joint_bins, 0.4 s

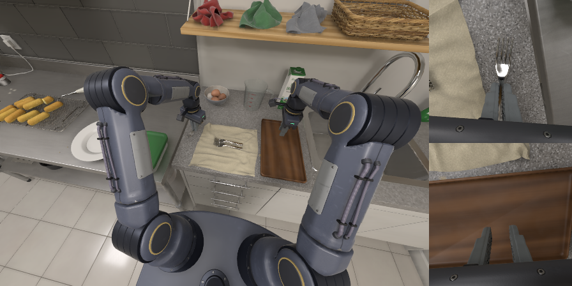R joints -19 44 -24 72 -4 66 92, 571 -200 84, 0 0 -100, 100 0 0, 25. L joints -6 40 -6 83 -19 59 -9, 542 215 46, 0 0 -100, 35 94 0, 5. Torso joints 540. Base. Head 11 54. Camera 46 15 634, 58 12 -81, 20 -98 0

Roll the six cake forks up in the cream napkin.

128 128 128 128 128 128 128 57 116 128 142 139 117 126 99 7 128 128 128 128 128 128
